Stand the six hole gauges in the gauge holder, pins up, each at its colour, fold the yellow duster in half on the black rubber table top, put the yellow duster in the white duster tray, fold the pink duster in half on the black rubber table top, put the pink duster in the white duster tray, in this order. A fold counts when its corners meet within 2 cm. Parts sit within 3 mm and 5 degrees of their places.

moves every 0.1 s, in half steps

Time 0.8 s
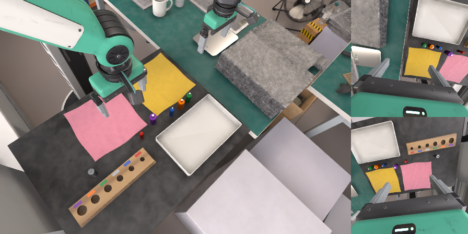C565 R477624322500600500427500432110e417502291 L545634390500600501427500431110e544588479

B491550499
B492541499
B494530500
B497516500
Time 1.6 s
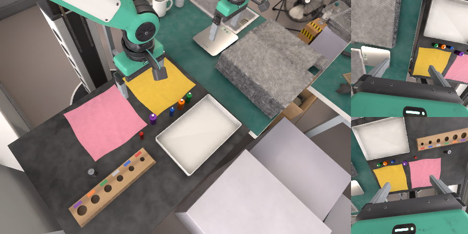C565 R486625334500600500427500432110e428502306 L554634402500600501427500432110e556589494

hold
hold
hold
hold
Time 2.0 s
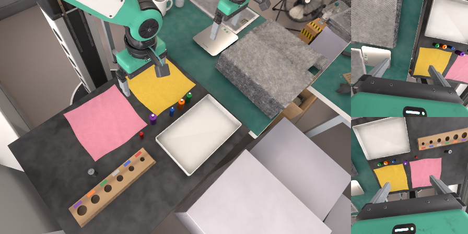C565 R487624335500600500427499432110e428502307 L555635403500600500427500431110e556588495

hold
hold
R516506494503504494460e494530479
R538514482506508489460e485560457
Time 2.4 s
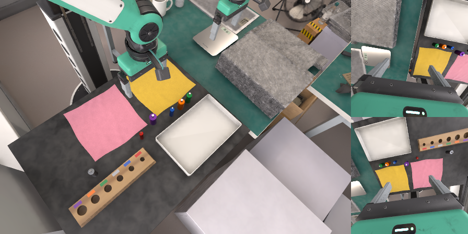C565 R490626334502600501426503433094e427504305 L554634403500600500427500432110e556588495

R558524466512514484460e474592439
R574528456516518479463e469612436
R583530448517518477500e479604454
R586526446517520474500e491584473
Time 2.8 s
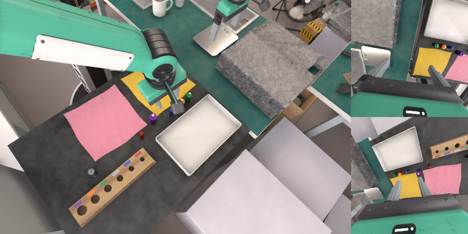C565 R507632323518598512419522445046e422525293 L554634402500600501427500432110e556589495

R589522449517520474500e502576485
R587518450515520475500
R584516447515518475500
R574512448514516477500
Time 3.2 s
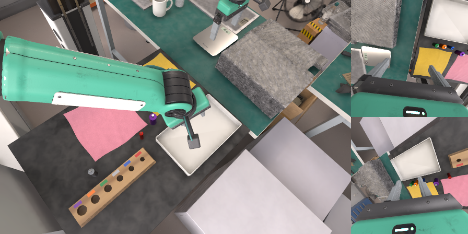C565 R524636314534592518418539458046e423541291 L555634403500600501427500431110e556588495

R556508457511514482500
R537502472506510486500
R519498488
hold
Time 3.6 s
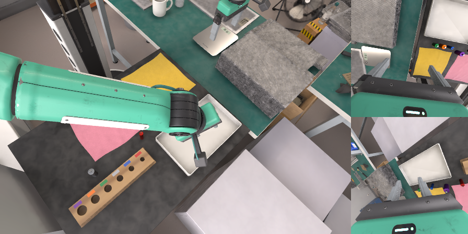C565 R533638307544587521419549467046e423549291 L554634403500600501427500432110e556588495

hold
hold
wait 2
R496496501
R494496503
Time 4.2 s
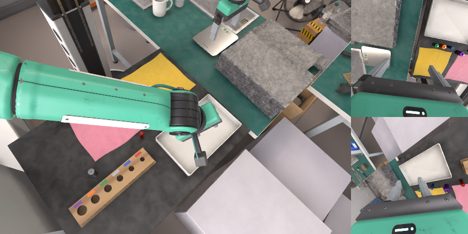C565 R533638307545587520419549467046e423549291 L554634403500600501427500432110e556588495

hold
hold
hold
R499496501501500499500
R502496511506504497500
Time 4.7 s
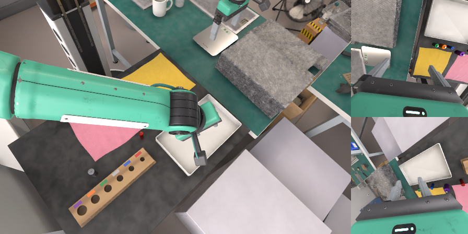C565 R533637307545587521420549467046e423549291 L554634403500600501427500432110e556588495

R513494526516510494500
R524488543525518488500
R532482555535524484500
R541472565548532481500
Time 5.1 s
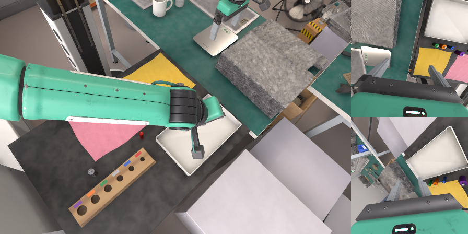C565 R539635316554579530421560487046e423554291 L554634403500600501427500432110e556588495

R547464569559540478500
R551448564569548477500
R553436552580554478500
R550426533593560480500
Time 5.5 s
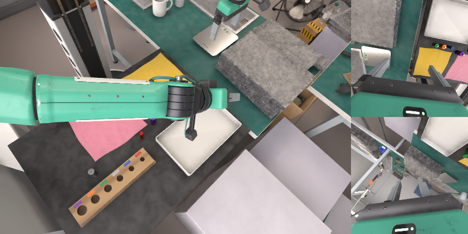C565 R550625330577550539437562546046e420566291 L554634403500600501427500432110e556588495

R542422505603566482500
R530426470608570485500
R513438437615572487500
R491458408624576487500
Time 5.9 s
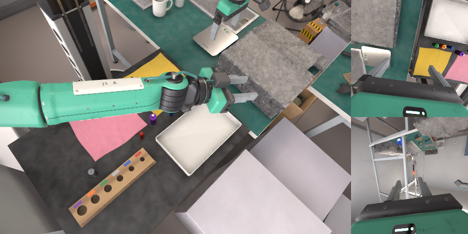C565 R558610324597514517483502598046e414584294 L554634403500600501427500432110e556588495

R468490385627578487500
R443522370629582490500e450602540
R417556365631584491500e447590540
R391584372626586490500e444584543
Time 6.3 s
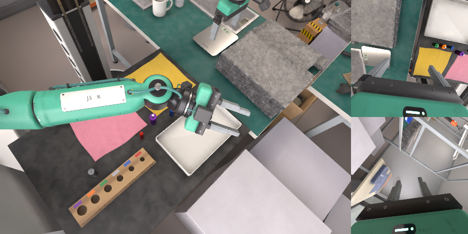C565 R547614297593515467531420551046e403604301 L554634403500600501427500432110e556588495

R368608385622590491500
R353616405615590492500
R336622425611592493500
R328618452599590496500
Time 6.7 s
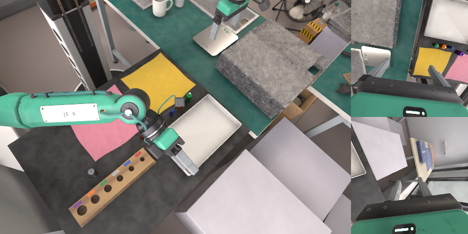C565 R516639276562554443524418449046e389620312 L554634403500600501427500432110e556588495

R323614475591590501500
R329600500583586505500
R336586517575580507500
R349568528563572510500
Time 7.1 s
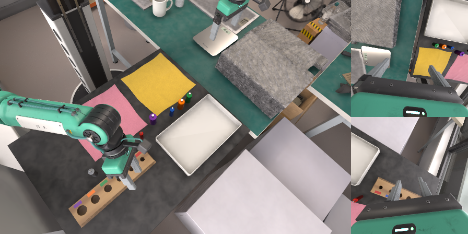C565 R479661275528587460476466409046e375629322 L554634403500600501427500432110e556588495

R360554534555566512500
R380540537548556513500
R395528537540548514500
R414518533532538514500
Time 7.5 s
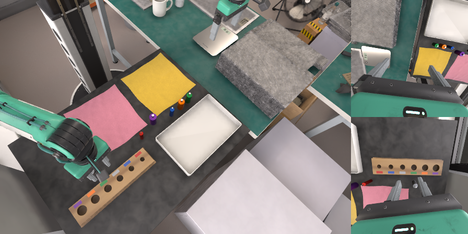C565 R452671283507599487439494421046e366634330 L554634403500600501427500432110e556588495

R434512528524528511500
R454506521515520508500e483500508
R473502512510512505500
R487500504
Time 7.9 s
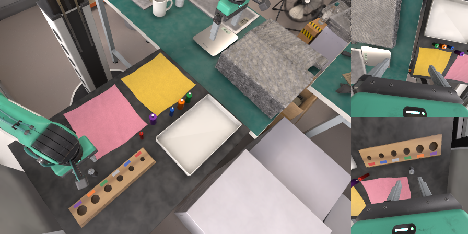C565 R442672287500600500427500431046e362634332 L554634403500600501427500432110e556588495

hold
hold
hold
R497516503
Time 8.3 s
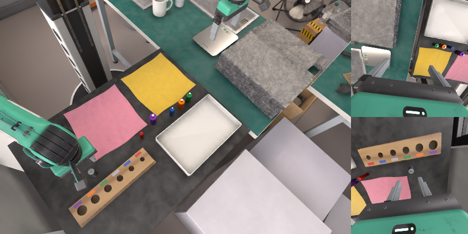C565 R441672287500600500427500431046e362634332 L554634403500600501427500432110e556588495

R496536504
R495556507
R495570507
R495574507
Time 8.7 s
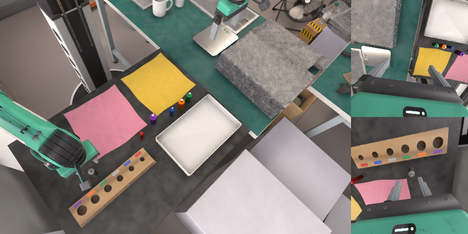C565 R441684288500600500427500431046e361636335 L554634403500600501427500432110e556588495

R497568503
R497552500
R499534501
R499516501
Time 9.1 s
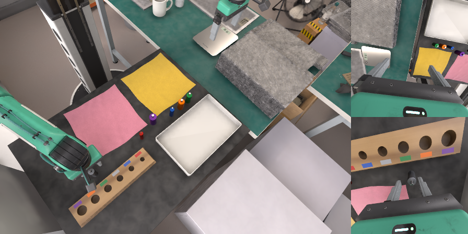C565 R440696288500600500427500431046e362637338 L554634403500600501427500432110e556588495

hold
hold
hold
R499498501500502500460
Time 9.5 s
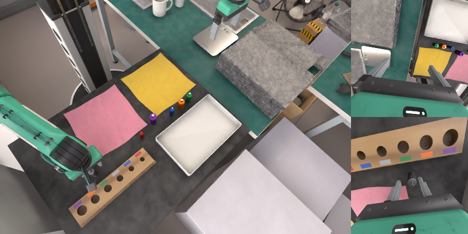C565 R440697289500600500427500431044e362637338 L554634403500600501427500432110e556588495

R499498501500500500460
R499498501500500500467
hold
R500490500
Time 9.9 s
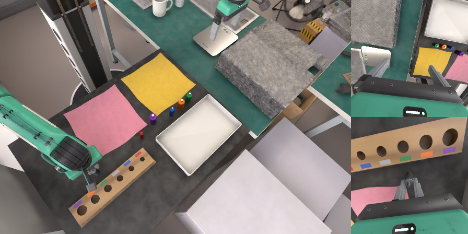C565 R440697289500600500427500432021e362637338 L554634403500600501427500432110e556588495

R500474500
R511458498
R528448496
R551452491
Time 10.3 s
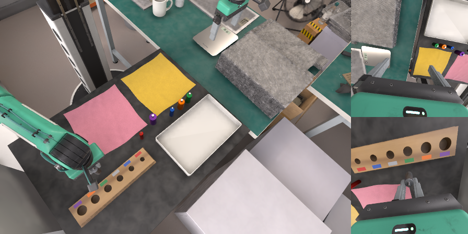C565 R444689288500600500427500432021e364636336 L554634403500600501427500432110e556588495

R571472489
R577490486
R573500488
R554506491499502499500
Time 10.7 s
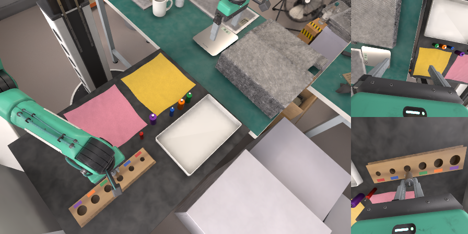C565 R462686285499600500427500432021e380635331 L555634403500600501427500432110e556588495

R531510496
R514510498
hold
hold
hold
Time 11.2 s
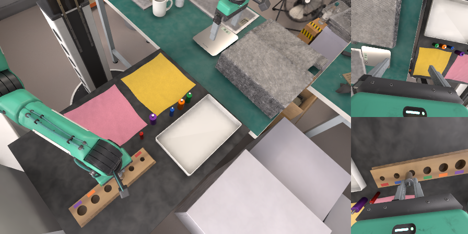C565 R465688284500600500426500432021e384635331 L554634403500600501427500432110e556588495

hold
hold
R496500498
R493502495
R492502494
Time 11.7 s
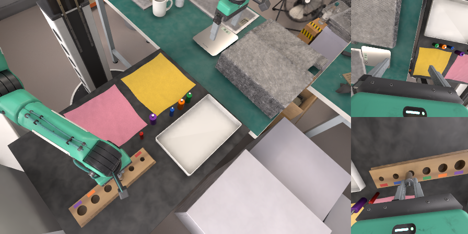C565 R464689283500600500426500432021e384635331 L554634403500600501427500432110e556588495

R490502495
R492504497
R496506498
R497508500
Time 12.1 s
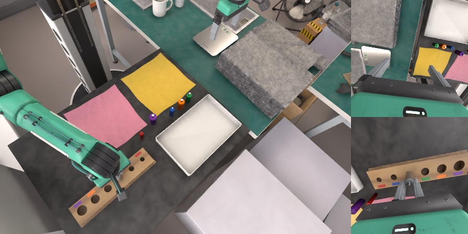C565 R464690283500600500426500432021e384635331 L554634403500600501427500432110e556588495

R499510501
R499510501
R497510500
R497510500
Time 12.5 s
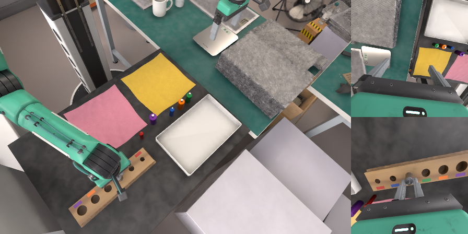C565 R463693283500600500426500432021e384635331 L554634403500600501427500432110e556588495

R499510501
R499510501
R497510500
R497506500
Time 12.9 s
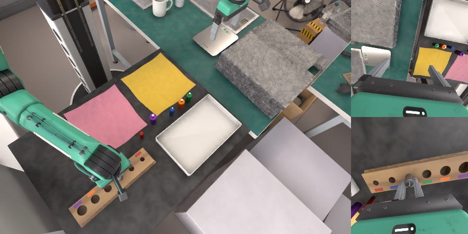C565 R463695283500600500426500432021e384635332 L554634403500600501427500432110e556588495

hold
hold
R499500501500500500535
hold
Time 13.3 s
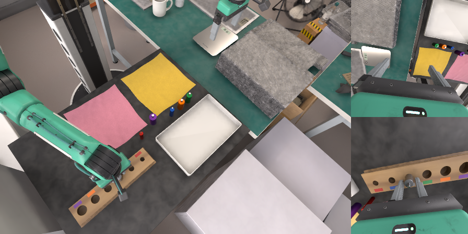C565 R464696283500600500426500432043e384635332 L554634403500600501427500432110e556588495

hold
hold
R497488500
R496470501
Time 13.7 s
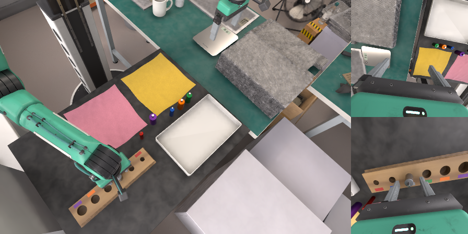C565 R463694283500600500426500432056e384635332 L554634403500600501427500432110e556588495

R500452508
R508436523
R518440543
R528460563
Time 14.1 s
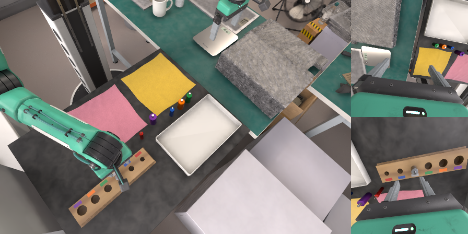C565 R466683287500600500426500432056e384635332 L554634403500600501427500432110e556588495

R536480581
R537490585
R539498587
R539502587
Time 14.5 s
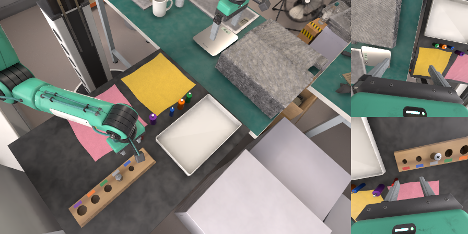C565 R475680308500600500426499432056e389639340 L554634403500600501427500432110e556588495

R535506582
R531510575
R524514559
R515518537
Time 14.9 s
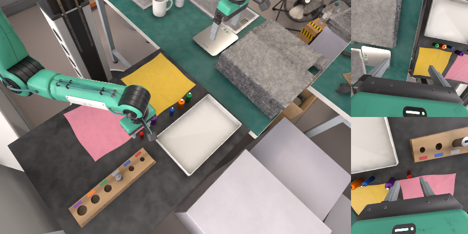C565 R482683323500600500426499432056e393641348 L554634403500600501427500432110e556588495

R505516514
R500508506
R499500501
hold
hold
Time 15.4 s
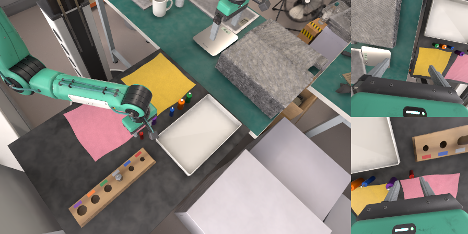C565 R483685324500600500426500432056e394642349 L554634403500600501427500432110e556588495

hold
R489510500
R482526501
R484542501
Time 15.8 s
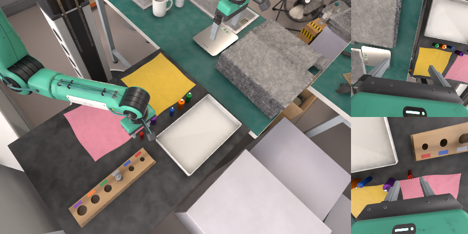C565 R481687324500600500426500432056e392642350 L554634403500600501427500432110e556588495

R492548500
R497542500
R497528500
R497514500
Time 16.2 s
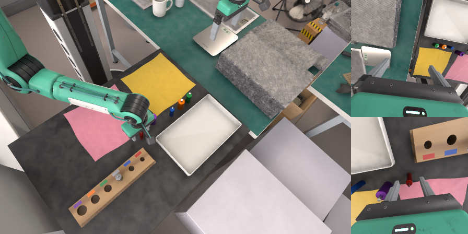C565 R480697324500600500426500432056e391643351 L555634403500600501427500432110e556588495

hold
hold
hold
R497498500500500500460
R497498500500500500460
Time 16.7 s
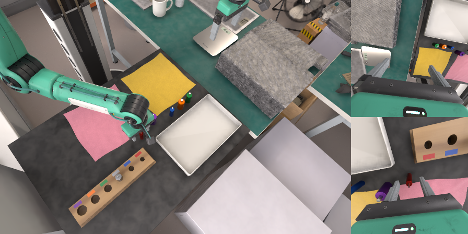C565 R480697324500600500426500432054e391643351 L554634403500600501427500432110e556588495

R497498500500500500460
R497498500500500500469
hold
hold
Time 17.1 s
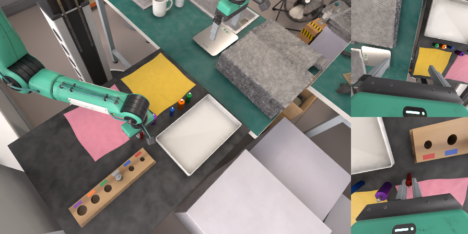C565 R480697324499600500426499432015e391643351 L554634403500600501427500432110e556588495

R499486499
R500466497
R502452479
R505446449
